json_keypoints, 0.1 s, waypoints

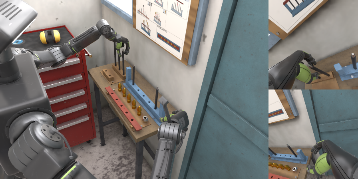R 522 -130 185, 8 76 -64, 99 -10 1, 46, tips 15 16 124, 24 77 125, 6 77 125, -10 40 66, -21 39 59. L 601 437 184, 6 2 -100, -98 -21 -6, 24, tips 15 -27 124, 24 -67 126, 7 -67 126, -10 -40 66, -21 -39 60. Base. Camera 78 -614 818, 39 69 -61, 87 -49 1
{"right": {"points": [512.3, -221.5, 261.2, 489.4, -126.5, 184.3, 554.6, -133.1, 184.7], "thumb": [15.1, 16.4, 124.5], "index": [23.7, 76.9, 125.5], "middle": [6.0, 76.9, 125.4], "ring": [-9.8, 40.1, 66.5], "little": [-21.1, 39.4, 59.3]}, "left": {"points": [594.1, 435.0, 304.0, 579.3, 432.6, 182.9, 622.7, 441.9, 185.6], "thumb": [15.3, -27.3, 124.5], "index": [23.6, -66.6, 125.6], "middle": [6.7, -66.9, 125.6], "ring": [-9.8, -40.1, 66.1], "little": [-21.4, -38.9, 59.6]}, "base": [0.0, 0.0, 0.000]}

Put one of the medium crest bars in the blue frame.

{"right": {"points": [512.3, -221.3, 261.3, 489.5, -126.2, 184.4, 554.4, -132.8, 184.7], "thumb": [15.1, 16.3, 124.5], "index": [23.9, 76.7, 125.5], "middle": [6.1, 77.1, 125.4], "ring": [-10.3, 40.2, 66.4], "little": [-21.2, 38.8, 60.1]}, "left": {"points": [593.1, 435.9, 304.4, 584.8, 434.3, 183.5, 617.1, 440.7, 185.7], "thumb": [15.3, -32.3, 124.5], "index": [23.6, -60.6, 125.7], "middle": [6.7, -60.9, 125.6], "ring": [-9.9, -40.3, 65.7], "little": [-20.6, -38.8, 58.6]}, "base": [0.1, 0.3, -0.001]}
